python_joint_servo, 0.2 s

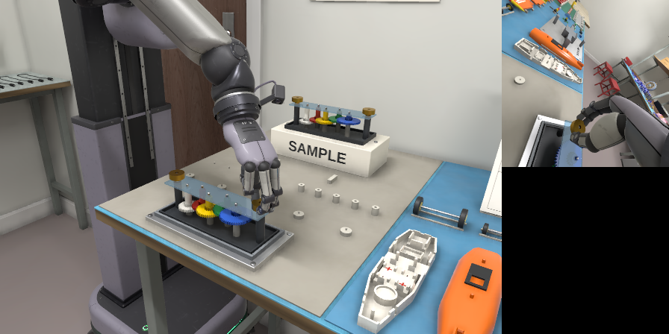R joints 118 41 26 102 55 45 -69, 542 -253 79, 0 1 -100, 86 -51 -1, 18, tips 11 24 105, 20 54 105, 6 54 105, -8 34 48. Torso joints 790. Base. Camera 822 -649 342, -55 73 -40, 80 60 0
arm.servo_j([2.054, 0.715, 0.460, 1.772, 0.951, 0.785, -1.199])
arm.gripper.move(0.018)
arm.move_thumb(0.011, 0.024, 0.105)
arm.move_index(0.020, 0.054, 0.105)
arm.move_middle(0.006, 0.054, 0.105)
arm.move_ring(-0.008, 0.034, 0.048)
torso.move(0.790)
base.move(0.000, 0.000, 0.000)

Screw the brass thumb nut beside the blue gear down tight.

arm.servo_j([1.956, 0.577, 0.564, 1.625, 1.252, 1.104, -0.907])
arm.gripper.move(0.003)
arm.move_thumb(0.015, 0.043, 0.099)
arm.move_index(0.018, 0.045, 0.103)
arm.move_middle(0.005, 0.046, 0.102)
